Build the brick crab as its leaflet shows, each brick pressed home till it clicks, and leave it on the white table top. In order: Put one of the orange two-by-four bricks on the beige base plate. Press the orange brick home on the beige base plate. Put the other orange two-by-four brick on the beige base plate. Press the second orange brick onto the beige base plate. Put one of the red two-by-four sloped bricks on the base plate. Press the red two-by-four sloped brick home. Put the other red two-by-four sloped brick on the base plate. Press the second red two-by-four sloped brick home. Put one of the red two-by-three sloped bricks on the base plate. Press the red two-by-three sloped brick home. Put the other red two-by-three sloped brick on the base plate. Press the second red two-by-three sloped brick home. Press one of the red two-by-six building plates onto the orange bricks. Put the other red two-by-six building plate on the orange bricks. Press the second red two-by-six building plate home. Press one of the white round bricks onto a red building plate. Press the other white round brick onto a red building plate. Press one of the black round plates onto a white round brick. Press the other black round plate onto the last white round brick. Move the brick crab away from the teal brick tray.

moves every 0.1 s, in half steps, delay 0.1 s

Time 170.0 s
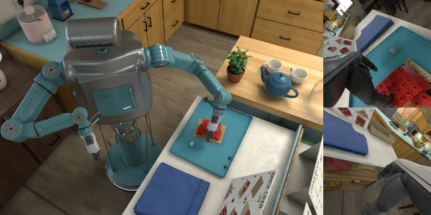C552 R408787408501600500534500406054t515500624i516595625m506543574e328740415 L549815450501600501539499592050t515497624i515409625m506456574e531763534

L501514504
L501506504
L501496502
L500488500
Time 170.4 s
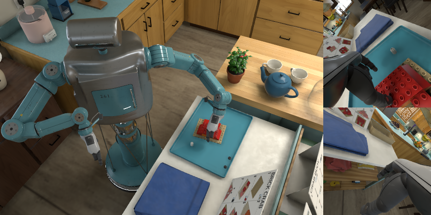C552 R409787408500600500534500406054t515500624i516595625m506543574e328740415 L549815450500600501540499592049t515496624i515409625m506456574e531763534

L492482503t501502500
L481484508t500501500
L469492512
L464500515
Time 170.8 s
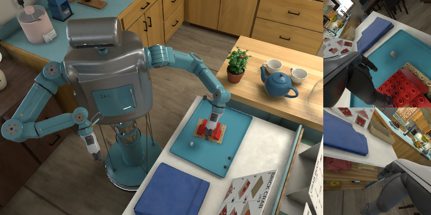C552 R409786408500600500534500406054t515500624i516595625m506543574e328740415 L546812452500600500539500592050t515498624i515409625m506456574e529763537

L474508511
L487514506
L497518502
L498520501
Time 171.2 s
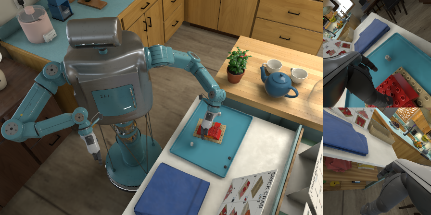C552 R408786408500600500534500406054t515500624i516595625m506543574e328740415 L542814453500600500539500592051t515498624i515409625m506456574e526764539

L498524504t500499500
L500530507
L500530507t501497501
L502528506t502496501
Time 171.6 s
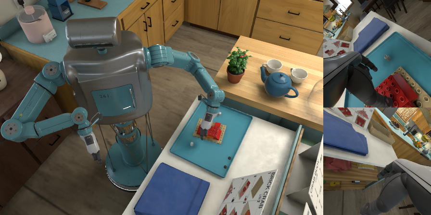C552 R408787408501600500534500406054t515500624i516595625m506543574e328740415 L542814453502600501539498592052t513499624i515409625m506456574e526763539

L503520505
L505510504t503496501
L504502502t503496501
L502494499
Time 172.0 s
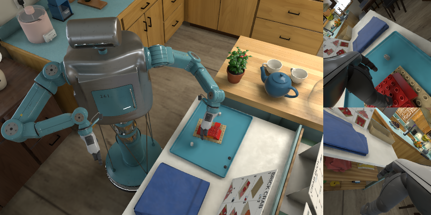C552 R409787408500600500534500406054t515500624i516595625m506543574e328740415 L542814454501600502539498592049t515497624i515409625m506456574e527763539

L502486499
L500482500t501500500
L500488500t499502500
hold
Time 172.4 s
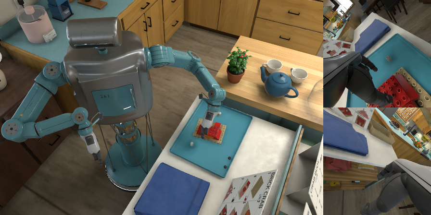C552 R409786408500600500534500406054t515500624i516595625m506543574e328740415 L542811453500600500539500592048t516496625i515409625m506456574e527763539

hold
hold
L503502490
L506506484
L505508487
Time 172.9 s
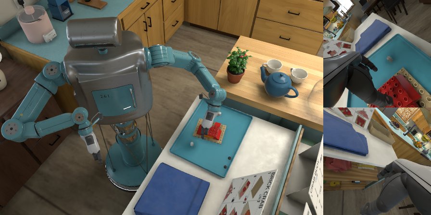C552 R409786408500600500534500406054t515500624i516595625m506543574e328740415 L543812452500600500540500592050t515497625i515409625m506456574e528763538

L504510495
L500508500
L500508500
L500512500
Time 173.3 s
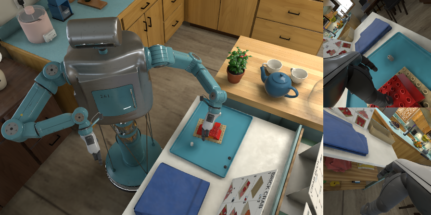C552 R409786408500600500534500406054t515500624i516595625m506543574e328740415 L543813451500600500539500592050t515497625i515409625m506456574e528764537

L500514503e492510499
L498518504
L499522506t500499500
L499524506
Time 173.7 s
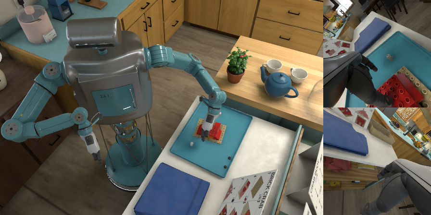C552 R408787408501600500534500406054t515500624i516595625m506543574e328740415 L543814451501600500539499592050t514498624i515409625m506456574e527765537

L502526506t501499500
L502526506
Lt502499500
hold
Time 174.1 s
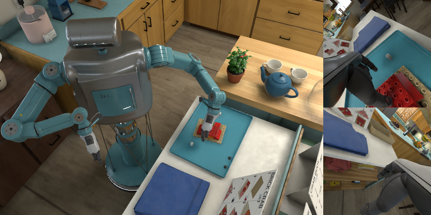C552 R408787408501600500534500406054t515500624i516595625m506543574e328740415 L543815451502600502539498592050t514497624i515409625m506456574e528764537

hold
L500514503t502499501
L501506502
L502496499
L502490499
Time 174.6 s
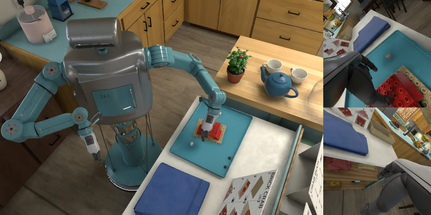C552 R408787408500600500534500406054t515500624i516595625m506543574e328740415 L543814451501600502539498592049t515497624i515409625m506456574e528764537

L507486500t501500501
L514486500
L528494498t499501500
L535502497
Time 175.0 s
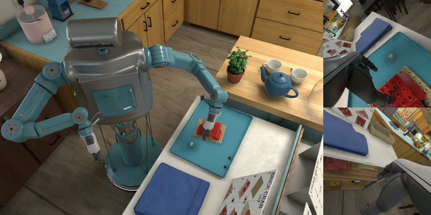C552 R408786408500600500534500406054t515500624i516595625m506543574e328740415 L545812451500600500540500592049t516497625i515409625m506456574e529763536

L523508498
L509510499
L500512500
L500512500
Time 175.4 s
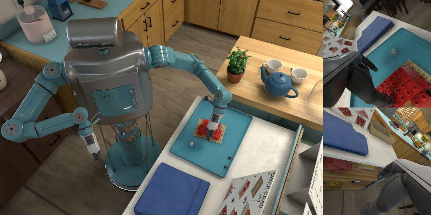C552 R409786408500600500534500406054t515500624i516595625m506543574e328740415 L549813450500600500539500592050t515498625i515409625m506456574e530764535

L500518503
L499524506
L499530508t499498500
L499534508t500497500
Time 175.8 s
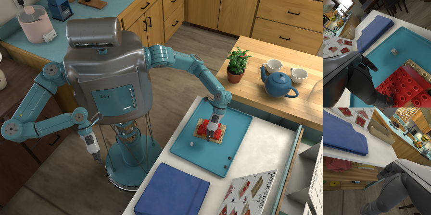C552 R408786408501600500534500406054t515500624i516595625m506543574e328740415 L549814450501600501539499592052t515499624i515409625m506456574e531763534

hold
Lt500496501
L500524507t500496501
L502516506t500495501
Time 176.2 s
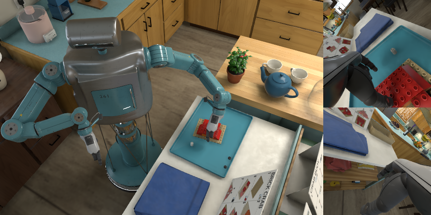C552 R408787408501600500534500406054t515500624i516595625m506543574e328740415 L549814450502600503539497592052t515499624i515409625m506456574e531763534

L502508503
L501500502
L501490502t499496501
L498482501
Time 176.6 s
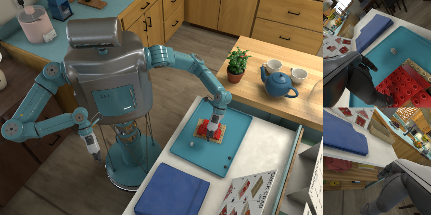C552 R409787408500600500534500406054t515500624i516595625m506543574e328740415 L550814451500600502539498592048t515496625i515409625m506456574e531763534

L498484501t500501500
Lt500503499
hold
hold
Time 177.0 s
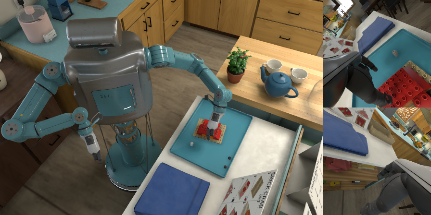C552 R409786408500600500534500406054t515500624i516595625m506543574e328740415 L549811451500600500539500592049t515496625i515409625m506456574e531763535

L499490498t500500499i500503496
L496482498t501495494i500509488
L485486493500496500500t501489486i501512483
L470498489500490500500t500489484i501510487
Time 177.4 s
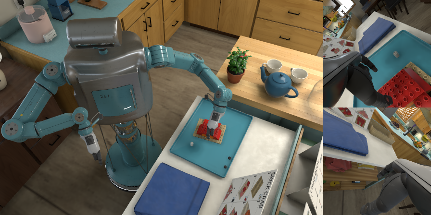C552 R409786408500600500534500406054t515500624i516595625m506543574e328740415 L549809450500600500539500592041t516493621i515417617m506456574e531762535

L454506483498486501500t500490488i501509494
L443510479498484501500t501489494i501509498
L439514477497482500500t500498500i500502499
L438514475497480500500t500494498i501507497m500500498
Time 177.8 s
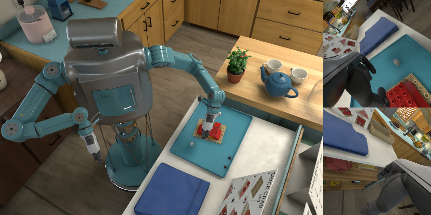C552 R409786408500600500534500406054t515500624i516595625m506543574e328740415 L539810446500600499529501596021t516479607i517430608m506456574e526766536

L438512475498480501500t500499499i500502500m500500501
L445512478498484501500t501498499m500500501
L457514484498488501500t501498500e461530493
L469516487498490501500t501496499i501505499m500500499e467524494
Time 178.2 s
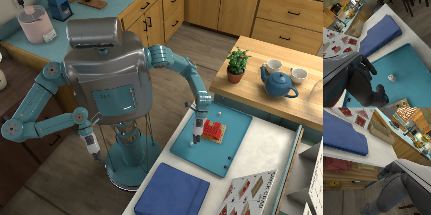C552 R409786408500600500534500406054t515500624i516595625m506543574e328740415 L527813441499600498516502599018t517477606i517432607m506456574e518773535

L484518494t500499500i500500501m500501500e479514498
L494518499t500500501i500499501
L500512500m500500501
Li500499500
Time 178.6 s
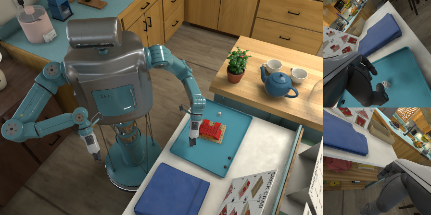C552 R409787408500600500534500406054t515500624i516595625m506543574e328740415 L523817440499600497513503599015t517475606i517432608m506457574e515775535

hold
hold
L502504499500492500500
L503508500499484498500
L501512502499478498500
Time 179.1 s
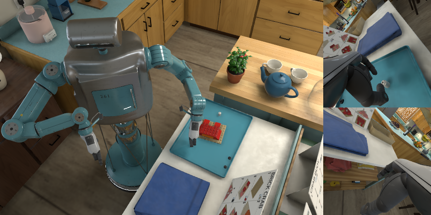C552 R409786408500600500534500406054t515500624i516595625m506543574e328740415 L524817440499600497509503600016t517475607i517432608m506457575e513776535

L501514502500478500500
L500520500500484500500
L500524500
L500524500
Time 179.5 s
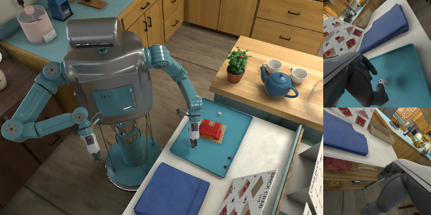C552 R409787408500600500534500406054t515500624i516595625m506543574e328740415 L524821440500600497496503600016t517475607i517432608m506457575e507778535

L500522500
L500514500
hold
hold
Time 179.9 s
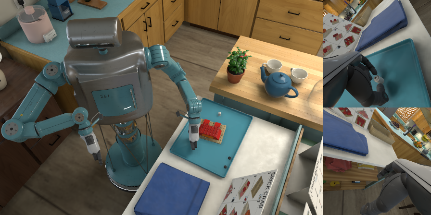C552 R409787408500600500534500406054t515500624i516595625m506543574e328740415 L524825440500600497496503600016t517475607i517432608m506457575e506779535

Lt500497500i500503500
Lt500495500i500505500
Li500505500
Li501505500
Lt501498500i501505500
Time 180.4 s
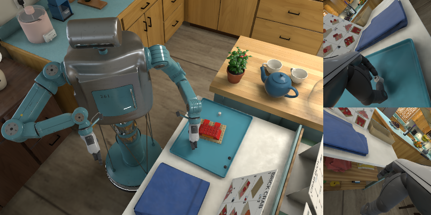C552 R409787408500600500534500406054t515500624i516595625m506543574e328740415 L524824440500600497496503600008t517470607i518437608m506457575e506779535

Li501505500
Lt500498500i500505500
Li500501500
Lt500498498i500503498m500500499
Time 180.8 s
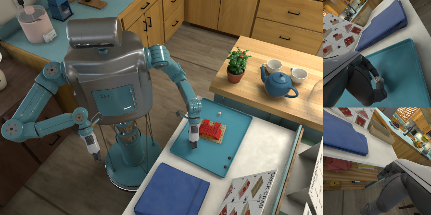C552 R409787408500600500534500406054t515500624i516595625m506543574e328740415 L524824440500600497496503600005t518469607i518441609m506457575e506779535

Lt500495496i501506496m500500497
Lt501492496i502508495
Lt501494497m500500497
Lt501492497i502509496m500500497
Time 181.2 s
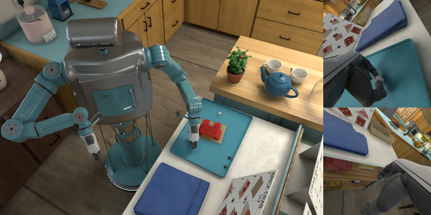C552 R409787408500600500534500406054t515500624i516595625m506543574e328740415 L524824440500600497496503600003t518467606i519441608m506456572e506779535

Lm500500497
Lm500500497
L500498500
L500486500m500500497
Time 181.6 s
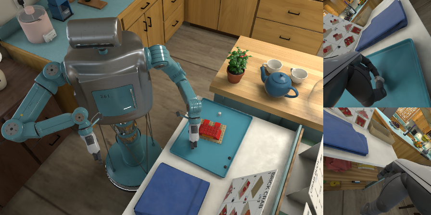C552 R409787408500600500534500406054t515500624i516595625m506543574e328740415 L524824440500600497496503600003t518467607i520442608m506456568e506779535

L500474500
L501468502m500500497
L502468503
L510472510m500499498
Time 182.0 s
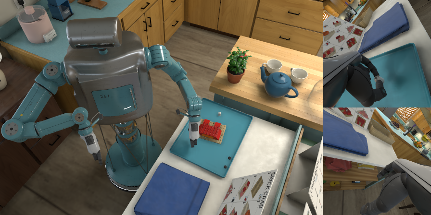C552 R409787408500600500534500406054t515500624i516595625m506543574e328740415 L524818441500600497496503600003t518467607i520442608m506456565e508778535

L518478519
L535484539
L549486556
L559486571e505456553
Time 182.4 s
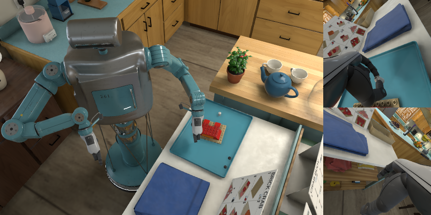C552 R409787408500600500534500406054t515500624i516595625m506543574e328740415 L531814448500600497496503600004t518467607i520442608m506455564e511772542

L566486576
L562488571
L554492560
L536504541
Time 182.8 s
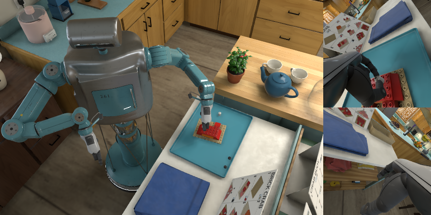C552 R409787408500600500534500406054t515500624i516595625m506543574e328740415 L544812463500600497496503600004t518467607i520442608m506455564e511763551

L518514522
L505512507
L501506502
hold
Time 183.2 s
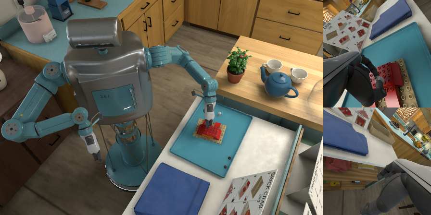C552 R408787408500600500534500406054t515500624i516595625m506543574e328740415 L546814466500600497496503600004t518467607i520442608m506455564e511762552

hold
L499506498500498500500
L499512498
L500512500
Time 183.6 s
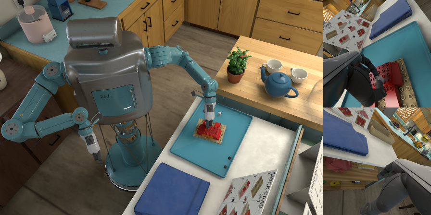C552 R409787408500600500534500406054t515500624i516595625m506543574e328740415 L546815466500600497495503600004t518467607i520442608m506455564e511762552

L500508500
hold
hold
L500504500
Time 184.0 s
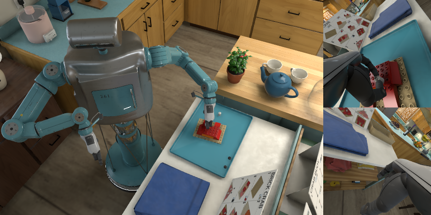C552 R409787408500600500534500406054t515500624i516595625m506543574e328740415 L546816466500600497495503600004t518467607i520442608m506455564e510763552

L500508500
L500510500
L500510500
L498508501
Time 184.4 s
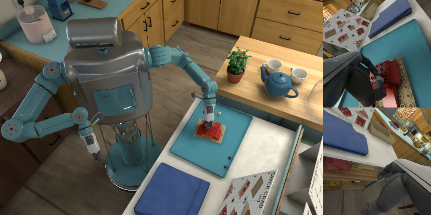C552 R408786408500600500534500406054t515500624i516595625m506543574e328740415 L546817466500600497495503600004t518467606i520442608m506455564e510763552

L498508501500500500500
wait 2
L500504500t501496499i500505498
L500502500t500500499i500501500
L500500500t500501500i500499500
L500498500t500502500i500498500
L500496500t500503501i500498500
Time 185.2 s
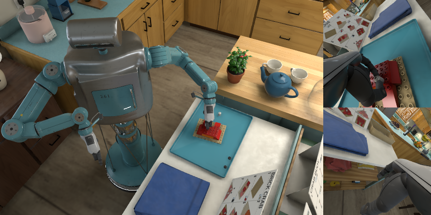C552 R409787408500600500534500406054t515500624i516595625m506543574e328740415 L546817466500600496495504600005t518468606i519440608m506455564e510763552

L500496500t500503501i500497500
L500496500t499507500i499492500m500501504
Lt499504499i498493499m500501507
Lm500501507
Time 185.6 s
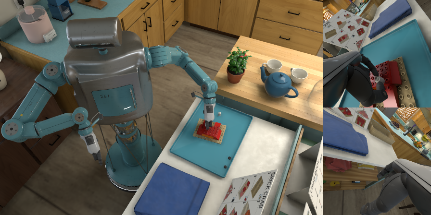C552 R409786408500600500534500406054t515500624i516595625m506543574e328740415 L546816466500600497495503600014t517474607i519434608m506456566e510763552

Lm500500506
L503498500m500500504
L505488504500498500500
L512480514500492500500
